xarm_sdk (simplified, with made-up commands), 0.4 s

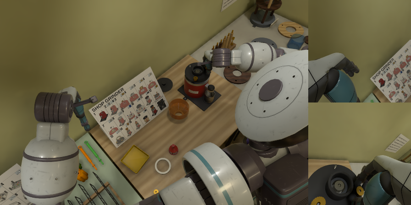R 644 -227 212, 4 -2 -100, 89 -46 4, 29, tips 23 34 153, 34 83 155, 9 84 155. L 516 479 510, 0 0 -100, -100 0 0, 119, tips 21 14 152, 30 -130 154, 6 -130 154. Base. Camera -4 361 1208, 51 -18 -85, -45 -89 -9
right.set_servo_cartesian([643.9, -226.6, 212.5, 177.5, 0.1, 62.5])
right.set_gripper_position(210)
right.move_thumb(22.9, 33.9, 153.0)
right.move_index(34.5, 83.2, 154.6)
right.move_middle(9.2, 84.3, 155.0)
left.set_servo_cartesian([515.7, 478.5, 510.4, -180.0, 0.0, -90.0])
left.set_gripper_position(850)
left.move_thumb(21.4, 13.5, 151.9)
left.move_index(29.9, -129.6, 153.6)
left.move_middle(5.7, -130.1, 154.5)
base.move(0.0, 0.0, 0.0)

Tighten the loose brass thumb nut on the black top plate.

right.set_servo_cartesian([648.1, -228.1, 211.3, 177.5, 0.4, 69.8])
right.set_gripper_position(187)
right.move_thumb(21.3, 36.7, 153.0)
right.move_index(33.9, 83.2, 154.1)
right.move_middle(8.9, 83.4, 153.8)
left.set_servo_cartesian([517.3, 479.6, 509.2, -180.0, -0.1, -90.0])
base.move(-0.3, -0.2, 0.0)
